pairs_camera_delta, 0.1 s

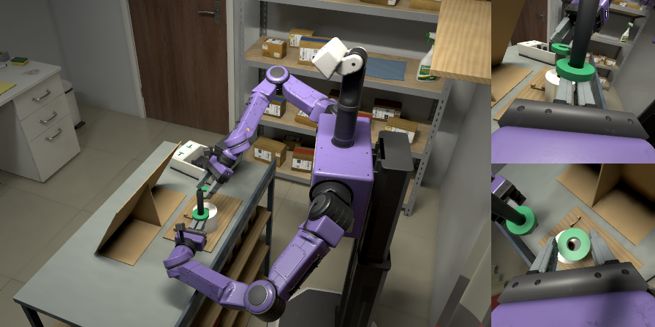R -151 97 1601, -58 80 16, -53 -52 67, 57. L -154 193 1527, 27 -58 77, 96 17 -21, 11. Base. Camera 1222, 0 -79 -61

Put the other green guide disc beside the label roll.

R: position x=+2 y=+35 z=+3 rotation rx=-0.4 ry=-5.7 rz=-4.1 grip=-10 | L: position x=+0 y=+0 z=+0 grip=-11
